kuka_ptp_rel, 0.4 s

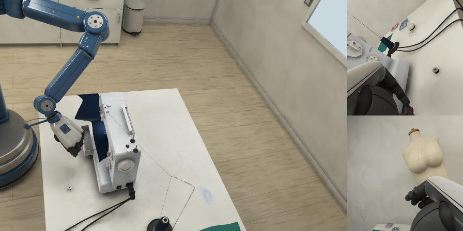R joints 46 13 -19 111 50 -63 52, 778 48 570, 13 89 -43, 93 5 37, 136, tips 21 -16 175, 30 148 177, 6 149 178, -18 150 173, -40 147 146. L joints 94 66 -125 113 -145 72 -82, 657 507 101, -7 17 -98, -83 -56 -4, 5, tips 20 -49 176, 22 -87 177, 10 -63 94, -14 -59 85, -31 -57 76. Torso joints 421. Camera 1547 444 1340, -60 38 -71, 32 92 22

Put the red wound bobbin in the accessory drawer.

R: PTP_REL {A1 -0.01, A2 0.01, A3 0.01, A4 -0.07, A5 0.05, A6 0.04, A7 -0.06}
L: PTP_REL {A1 -0.97, A2 9.09, A3 2.76, A4 4.18, A5 -4.11, A6 -8.67, A7 -18.16}
L: GRIP(1.2)
